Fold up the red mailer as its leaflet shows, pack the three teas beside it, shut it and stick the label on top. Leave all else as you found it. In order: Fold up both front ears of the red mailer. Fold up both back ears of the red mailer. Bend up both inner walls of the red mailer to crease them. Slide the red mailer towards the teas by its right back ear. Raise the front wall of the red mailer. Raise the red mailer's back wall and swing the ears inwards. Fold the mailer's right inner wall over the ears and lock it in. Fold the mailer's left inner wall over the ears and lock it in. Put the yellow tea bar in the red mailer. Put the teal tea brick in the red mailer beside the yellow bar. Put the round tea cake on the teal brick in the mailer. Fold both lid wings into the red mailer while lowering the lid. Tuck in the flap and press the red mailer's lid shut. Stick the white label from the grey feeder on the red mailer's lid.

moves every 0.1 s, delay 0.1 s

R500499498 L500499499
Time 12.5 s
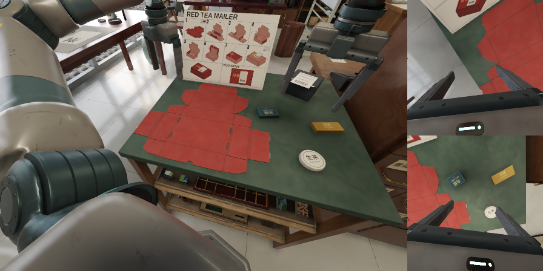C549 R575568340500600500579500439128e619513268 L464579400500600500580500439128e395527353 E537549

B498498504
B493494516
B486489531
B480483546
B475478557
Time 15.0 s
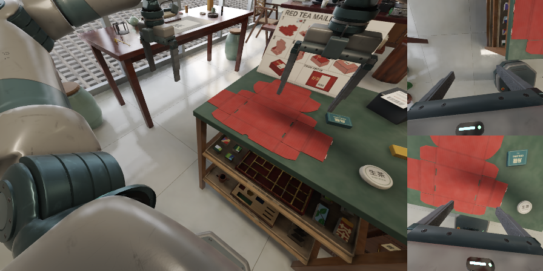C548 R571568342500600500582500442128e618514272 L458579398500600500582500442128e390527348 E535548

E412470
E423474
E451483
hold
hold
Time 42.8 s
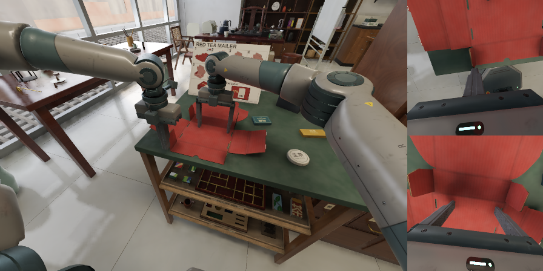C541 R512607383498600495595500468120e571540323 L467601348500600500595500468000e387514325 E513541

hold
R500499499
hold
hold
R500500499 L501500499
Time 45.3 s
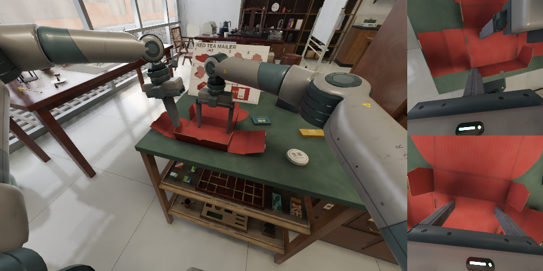C541 R512608384499600497595500468119e570541324 L475591370520598493593479469000e389519330 E513541

L504511511
L502508506
L499503498
L495495488
R500509498 L492485478501500503500e491487489
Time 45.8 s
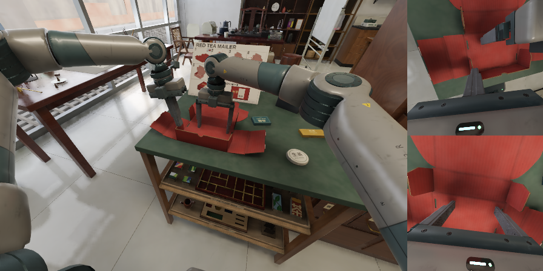C541 R512608384499600497595500468119e570541324 L477593372521597493592478469000e391521332 E513541

R500501498 L490475470501500505500e491479485
R504488501 L498471474503500509500
R511472508500499500500 L513473488505500515500
R519458515502500500477 L528481499506500516528
R524451519503500499500 L536490503506500513500
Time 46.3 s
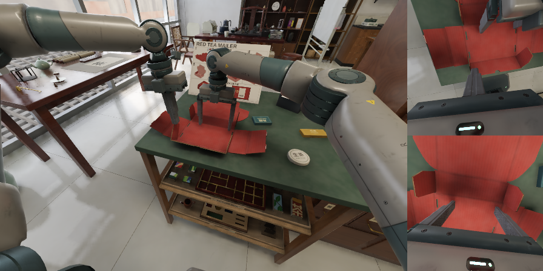C541 R514602385499600496595500468115e571539322 L477583363509600497594490468000e392511327 E513541

R528454521503500499474 L535498502504500507540
R531461522503500499500 L532503501503500502531e534492510
R537470523502500499472 L530508500503500499538e528498510
R545482524 L530517499503500499500e526503511
R546497521501500499471 L526529498503501499530e522511513
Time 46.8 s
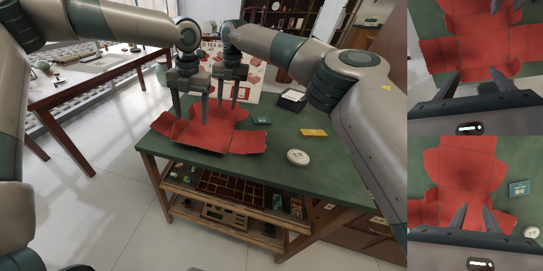C541 R527585395499600499595500468045e569530321 L491584365501600503595500468091e411504332 E513541

R541515517 L517542498e515519515
R530527511501500500483 L508546499e509522514
R516529504 L502540499
R507524499 L500528499
L500514498
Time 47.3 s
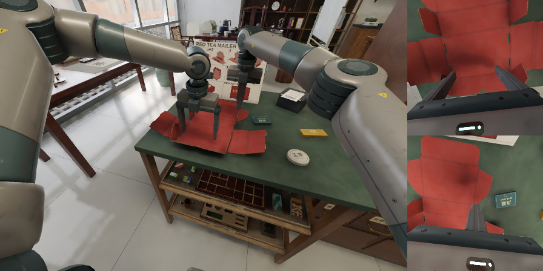C541 R541593401499600500595500468000e571534321 L496601364501600505595500468119e417510337 E513541

hold
R500501498
hold
hold
hold
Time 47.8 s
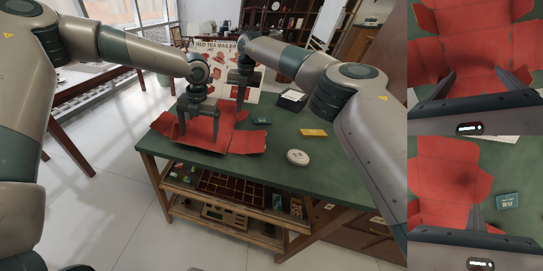C541 R541595401500600500595500468000e573536322 L496603364502600505595500468119e416512338 E513541

hold
hold
R501499497
hold
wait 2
R500507497 L500505500
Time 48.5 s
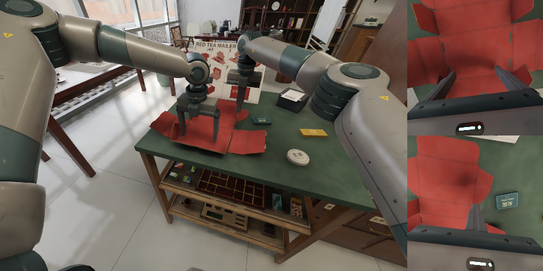C541 R541595401500600500595500468000e574536322 L496603364502600505595500468119e416512338 E513541

R500514497500501499500 L500511501
R500516496 L500513501
R500511496 L500511501
R499504493 L500509499
R498498490501500501500 L500508498
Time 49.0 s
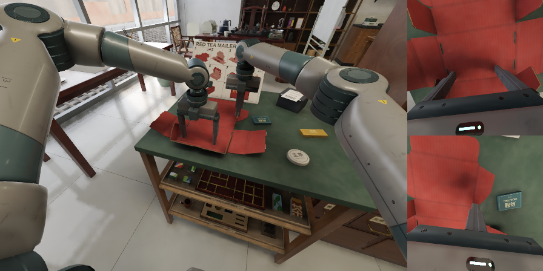C541 R540600400501600500595499467000e575538322 L496608365502600505595500468119e417514339 E513541

R497492489502500502500 L500509498
R498488489503500503500 L500511498
R496486488504500504500 L500512499499500500500
R495485486504500504500
R493486483504500505500 L500513499500499500503
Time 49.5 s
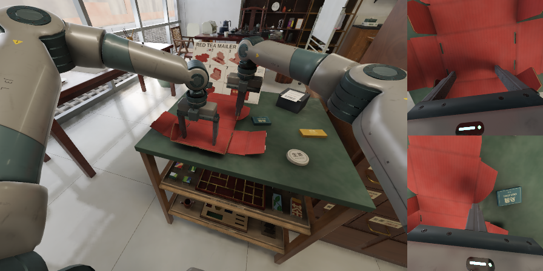C541 R539597396498600505594504467000e583536320 L496608365502600505594500467118e416515340 E513541

R492487481504499505500 L500512499500499500503
R491489479504499505500 L500512499500499500503
R491491478504499505500
R491494477504499505500
R491497476503499505500
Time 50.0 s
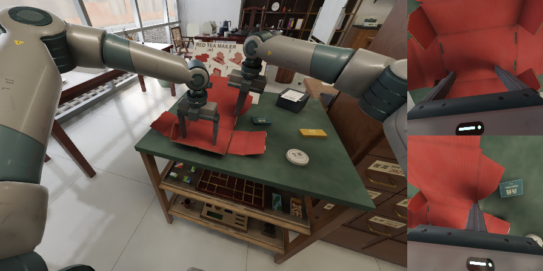C541 R536591389491599513594512469000e596533316 L496608365502600504595500467119e417516341 E513541

R491500476503499505500
R491503476503499505500
R492506477503500504500e520503491
R493508479502500503500e515502493 L500511499
R494510482501500502500 L500503499
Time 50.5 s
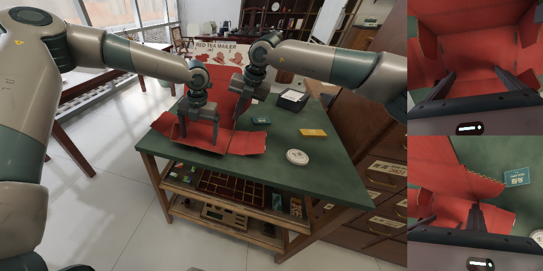C541 R533591379485597520593520471000e607533312 L496608366502600504595500467119e417516341 E513541

R495510486 L500492499e501494498
L500471499e499484493
R499505495 L499449500501500499493e495475487
R500503497 L493438500500500497500
L485443501499500495473
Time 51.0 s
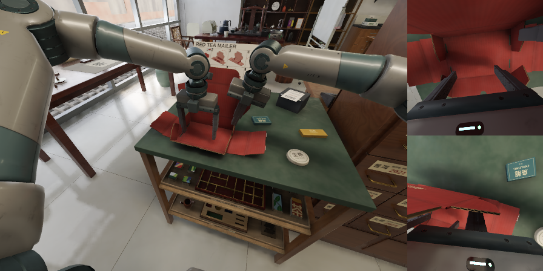C541 R531593375483596520593522471000e610533309 L496597365502600505595499468114e416511338 E513541

L476458503498501492500
L470473505497501490463
L466483506497501488500e451516486
L464489506497501488460e452519485
L462503505498500490462e455522485
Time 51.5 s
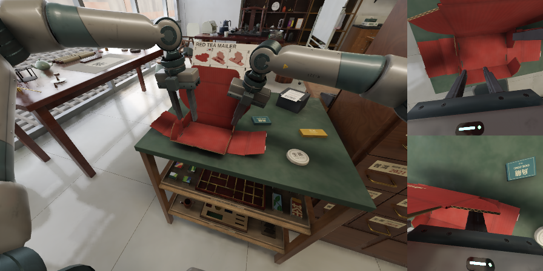C541 R531593374483597520593522471000e610533309 L484582367516599501593485467036e399510331 E513541

L463518505498500494480
L475524506
L490520508
L504512513500500500500
L510508517
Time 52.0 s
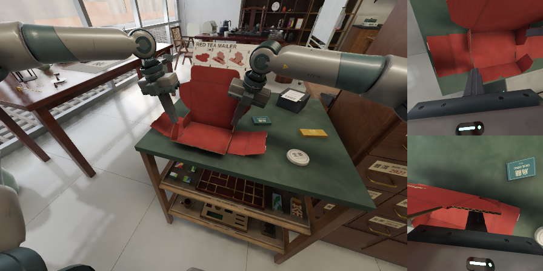C541 R531593374484597520593522471000e610533309 L473588371524597499592477467000e385519326 E513541

L512510520
L512513521
L511516520
L510517518e517506512
L507518512
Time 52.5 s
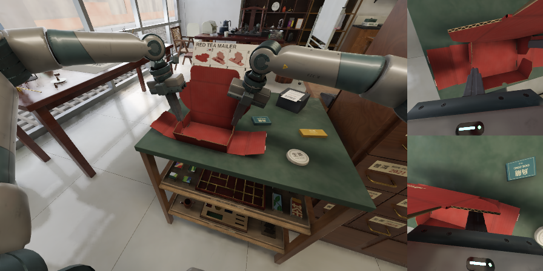C541 R531593375483597520593522471000e610533309 L478592380524597499592477467000e391521332 E513541

R501501500 L504516507
R500495499 L502512502
R502490497
R513488487503500500500
R526491475505500500500
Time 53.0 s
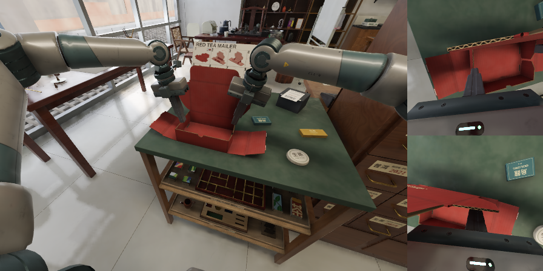C541 R532592374484597520593522471000e610532309 L479596383524597499592477467000e394522334 E513541

R537495467506499500500
R541498465505499500500
R544501468503499501500
R546504472e545508463 L500504499
R548508475500500502500e542510462
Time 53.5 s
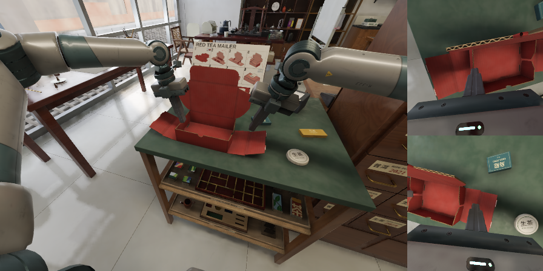C541 R548590361483595528593525473000e628532297 L479596383524597499592477467000e394522334 E513541

R546510477500500502500
R535514483
R523515489
R511512495
hold
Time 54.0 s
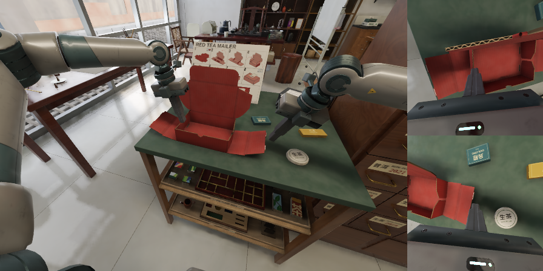C541 R563596353481594528593527474000e643537283 L479596383524597499592477467000e394522334 E513541

hold
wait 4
R499499501
hold
hold
hold
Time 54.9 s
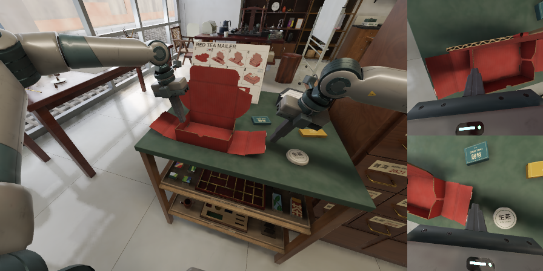C541 R564596353481594528593526474000e643538282 L479596383524597499592477467000e394522334 E513541

R497514497
R493526496501500501500
R492528496
R493518499
R493507501500500500500
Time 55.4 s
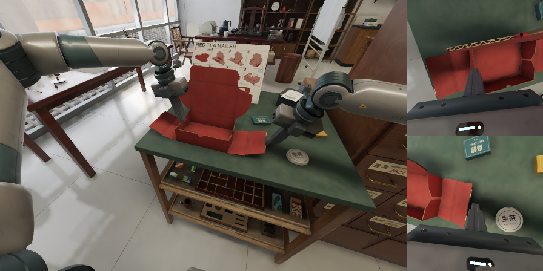C541 R562604353480594528593527474000e643542283 L479596383524597499592477467000e394522334 E513541

R493501502
R493494502
R492488502
R490481502
R487477504
